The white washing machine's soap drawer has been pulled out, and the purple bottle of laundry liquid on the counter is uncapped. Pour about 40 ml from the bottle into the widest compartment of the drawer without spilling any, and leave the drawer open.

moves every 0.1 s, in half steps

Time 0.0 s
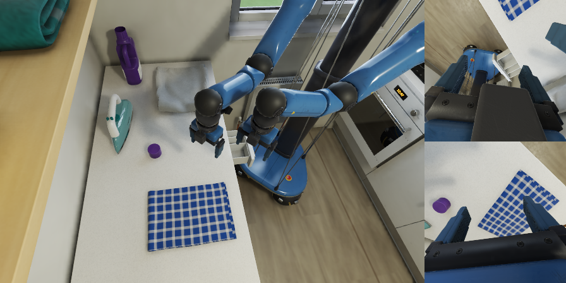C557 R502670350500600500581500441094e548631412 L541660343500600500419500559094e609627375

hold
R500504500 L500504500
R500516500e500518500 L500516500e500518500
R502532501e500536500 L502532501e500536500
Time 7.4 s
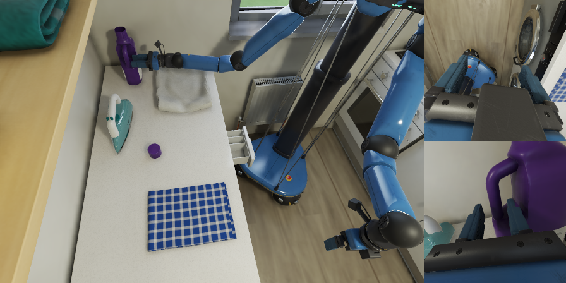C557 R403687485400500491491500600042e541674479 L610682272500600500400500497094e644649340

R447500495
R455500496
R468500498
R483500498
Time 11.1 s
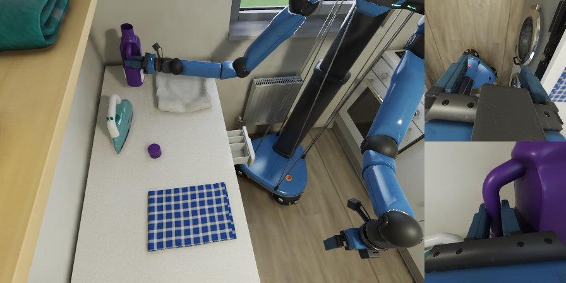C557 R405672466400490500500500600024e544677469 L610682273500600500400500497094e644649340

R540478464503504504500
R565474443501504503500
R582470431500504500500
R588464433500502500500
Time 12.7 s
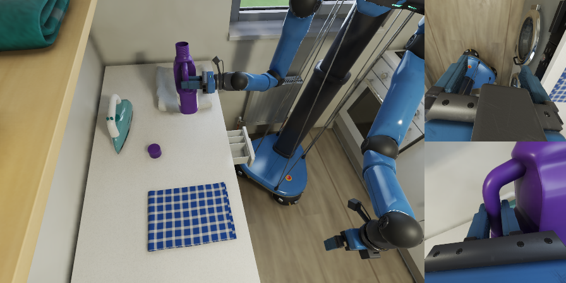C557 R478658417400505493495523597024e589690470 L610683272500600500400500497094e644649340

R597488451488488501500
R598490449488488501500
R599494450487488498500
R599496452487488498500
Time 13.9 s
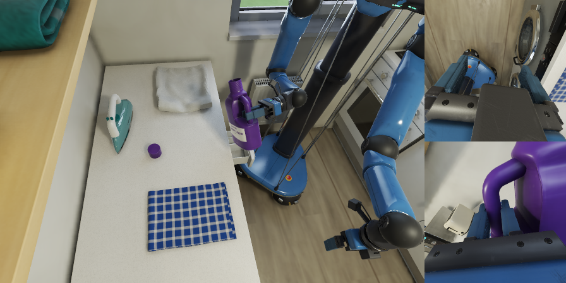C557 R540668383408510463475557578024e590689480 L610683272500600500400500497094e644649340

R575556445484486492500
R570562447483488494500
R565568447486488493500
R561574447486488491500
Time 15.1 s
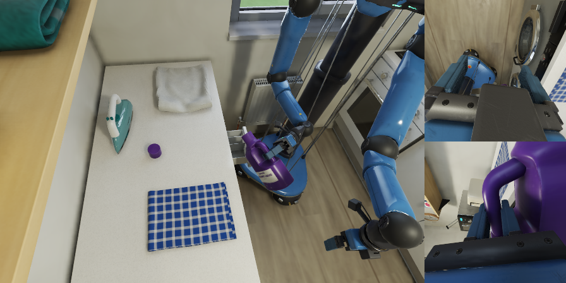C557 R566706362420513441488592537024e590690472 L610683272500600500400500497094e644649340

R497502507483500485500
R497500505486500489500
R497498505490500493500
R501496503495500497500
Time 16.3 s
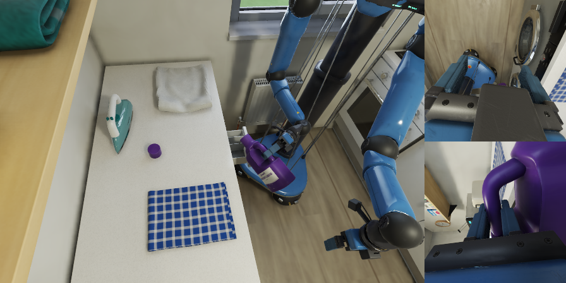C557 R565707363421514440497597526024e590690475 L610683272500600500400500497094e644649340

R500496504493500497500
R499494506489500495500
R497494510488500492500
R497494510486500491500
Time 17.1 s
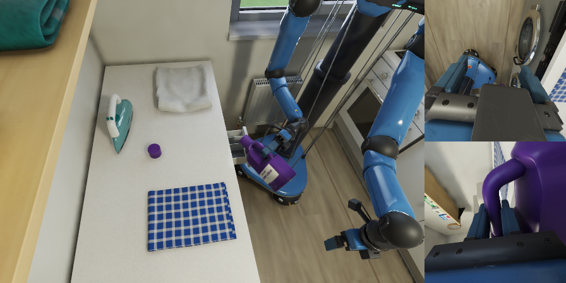C557 R564707366422512438504599514024e589689478 L610683272500600500400500497094e644649340

R501494503495500497500
hold
hold
hold
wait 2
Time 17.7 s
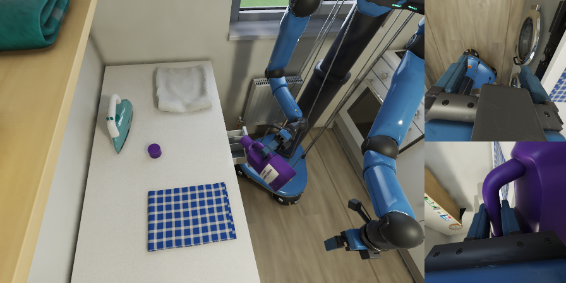C557 R564707366423511438505599512024e589689479 L610683272500600500400500497094e644649340

hold
R501494503
hold
hold
R500492504494500495500
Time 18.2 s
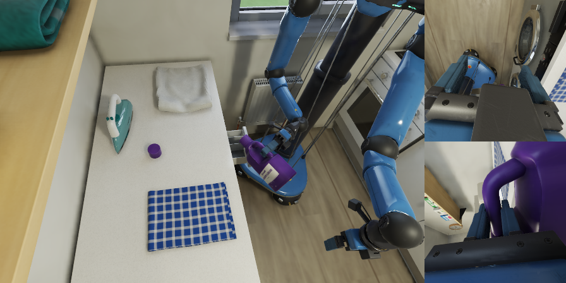C557 R564706366423512438505599512024e589689479 L610683272500600500400500497094e644649340

R499486506490500493500
hold
hold
hold
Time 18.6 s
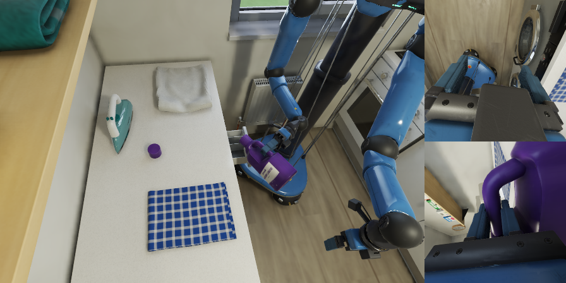C557 R564705367423511437507599509024e588689480 L610683272500600500400500497094e644649340

hold
R498490504494500495500
R497486507490500493500
hold
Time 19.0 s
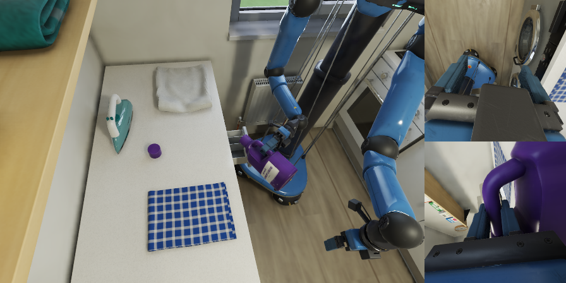C557 R563704367423512437510599507024e588689481 L610683272500600500400500497094e644649340

hold
hold
hold
R499492502497500496500
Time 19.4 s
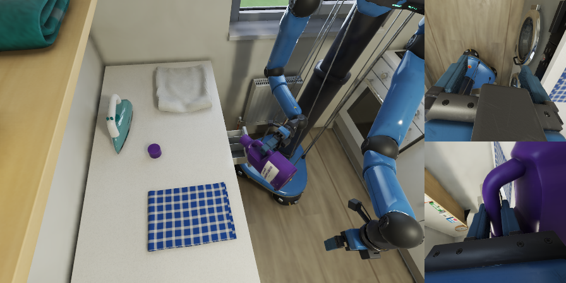C557 R563704367423512437510599506024e588689481 L610683272500600500400500497094e644649340

R498492504495500496500
hold
hold
hold
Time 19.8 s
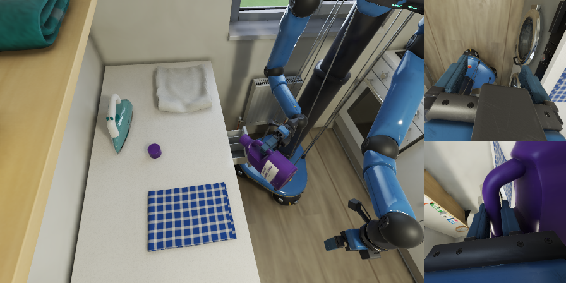C557 R563704368423512437511599505024e588689482 L610683272500600500400500497094e644649340

hold
R502494501
hold
hold
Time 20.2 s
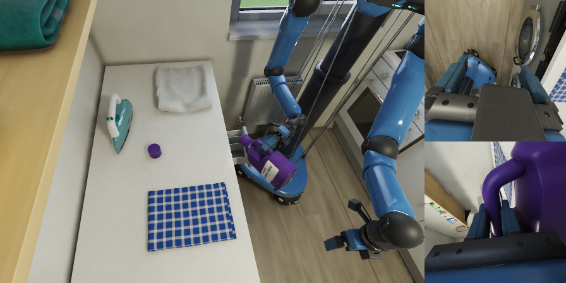C557 R563703367423512437511599505024e588689482 L610683272500600500400500497094e644649340

R501494503496500498500
R501494503495500497500
R501494503
hold
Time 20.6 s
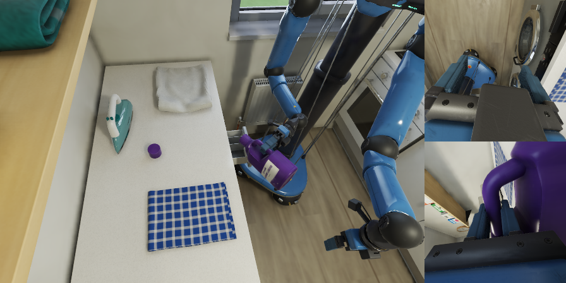C557 R563703368423512437512599504024e588689482 L610683272500600500400500497094e644649340

hold
hold
hold
hold
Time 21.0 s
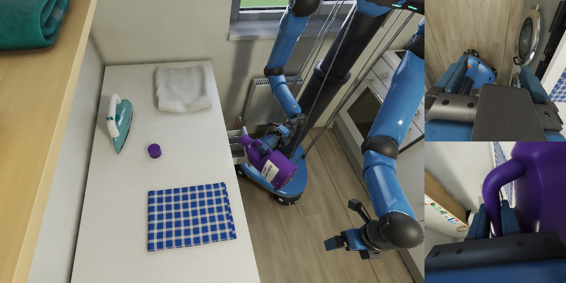C557 R563703368423512437512599504024e588689482 L610683272500600500400500497094e644649340

R499494502496500498500
R498492504495500497500
hold
hold
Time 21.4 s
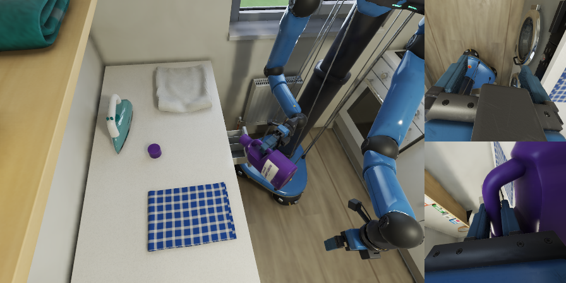C557 R562703368423512437512599503024e588689482 L610683272500600500400500497094e644649340

hold
hold
hold
R501494503496500498500
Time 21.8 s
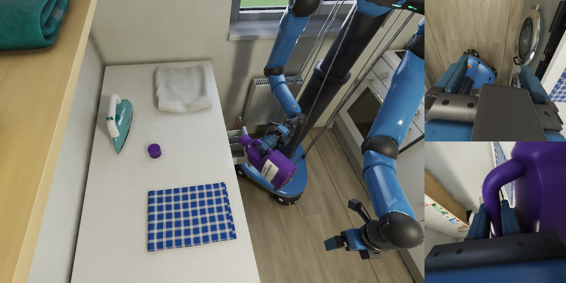C557 R562703368423512437512599503024e588689482 L610683272500600500400500497094e644649340

R501492503495500496500
hold
hold
hold
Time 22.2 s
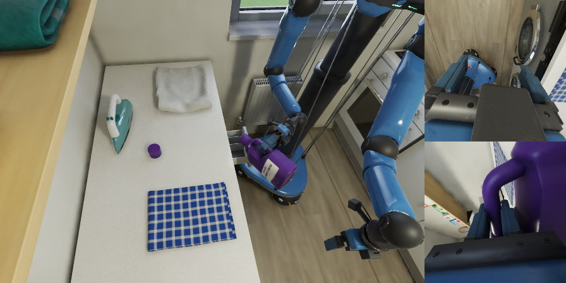C557 R562702368424512437514599503024e588689483 L610683272500600500400500497094e644649340

hold
hold
R501494503495500497500
R500492504
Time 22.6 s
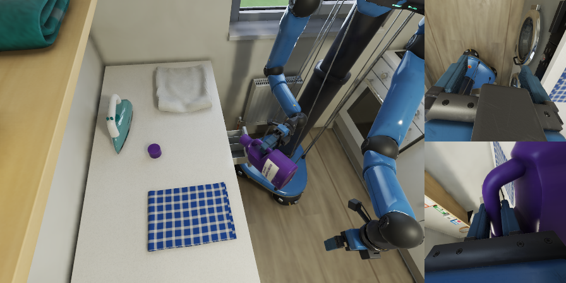C557 R562702368424512437514599501024e588689483 L610683272500600500400500497094e644649340

hold
hold
hold
hold
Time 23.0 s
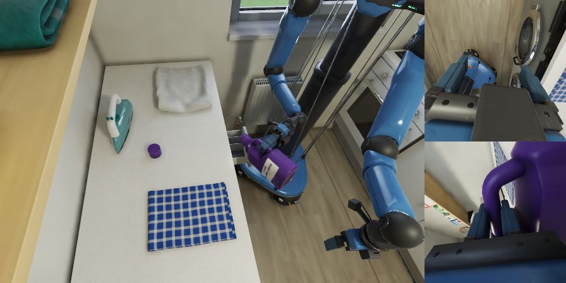C557 R562702369424512437514599502024e588689483 L610683272500600500400500497094e644649340

hold
R499494502495500497500
R498492504
hold
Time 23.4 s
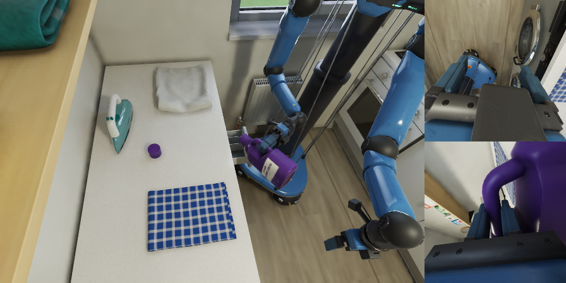C557 R562702369424512436515599501024e588689483 L610683272500600500400500497094e644649340

hold
hold
hold
hold
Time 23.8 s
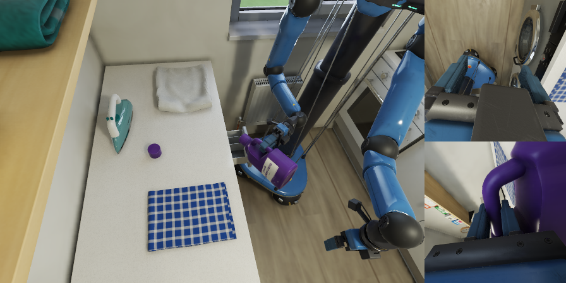C557 R562702369424512436515599500024e588689484 L610683272500600500400500497094e644649340

R501494503495500497500
R501492503
hold
hold
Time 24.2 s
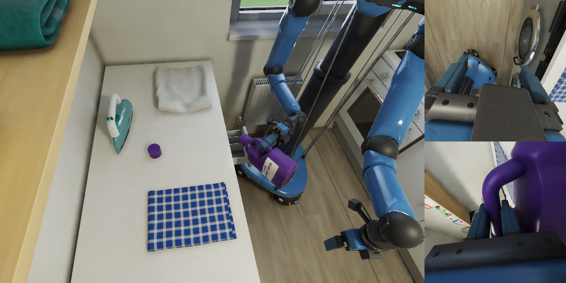C557 R562701369424511436515599499024e587689484 L610683272500600500400500497094e644649340

hold
hold
hold
R500494504495500496500
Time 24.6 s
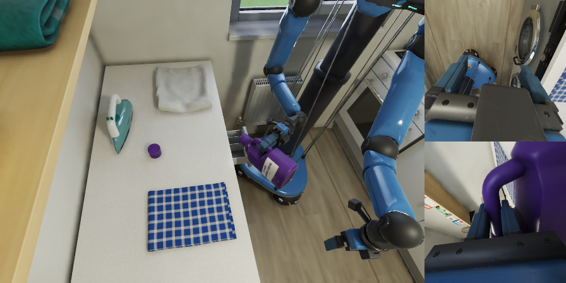C557 R562701369424512436516599499024e587689484 L610683272500600500400500497094e644649340

R498492504
hold
hold
hold
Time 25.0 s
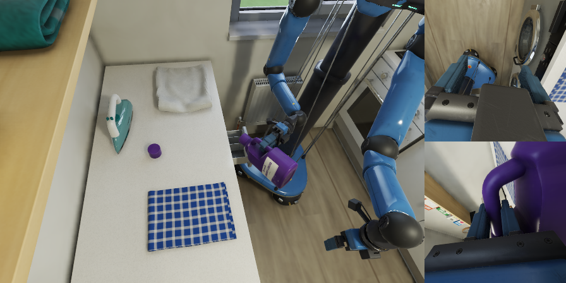C557 R561701369424512436517599499024e587689484 L610683272500600500400500497094e644649340

hold
hold
R501492503495500497500
R500488504
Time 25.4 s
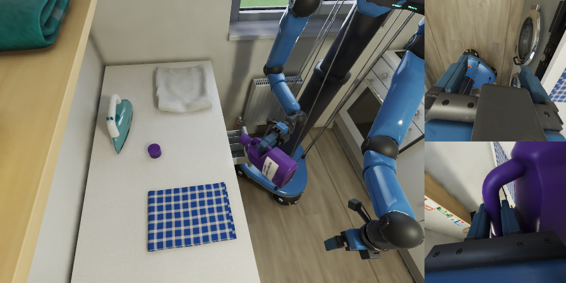C557 R561700369424512436517598497024e587689484 L610683272500600500400500497094e644649340

hold
R501494503
hold
R502494501
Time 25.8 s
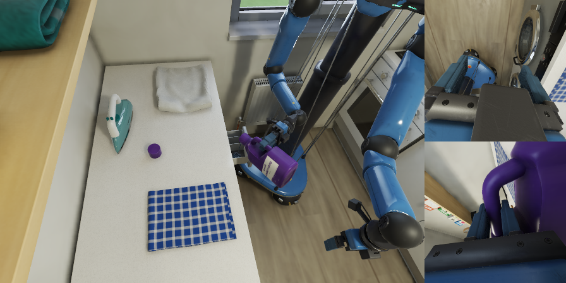C557 R561700370424512436517598498024e587689485 L610683272500600500400500497094e644649340

hold
hold
hold
R501492503
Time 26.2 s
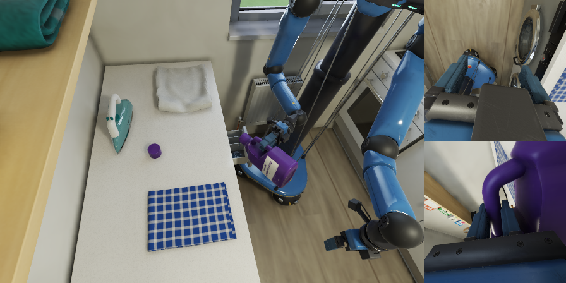C557 R561699370424512436517598498024e587689485 L610683272500600500400500497094e644649340

R501490503
hold
hold
hold
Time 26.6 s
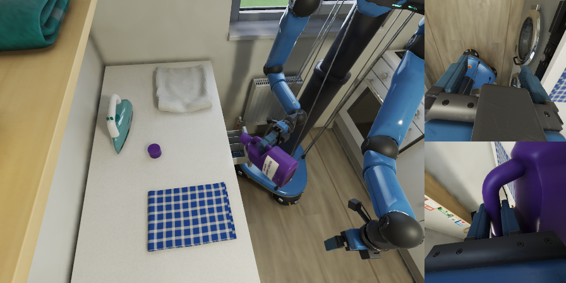C557 R561699370424512436517598498024e587689485 L610683272500600500400500497094e644649340

hold
hold
R502492501
R502490501
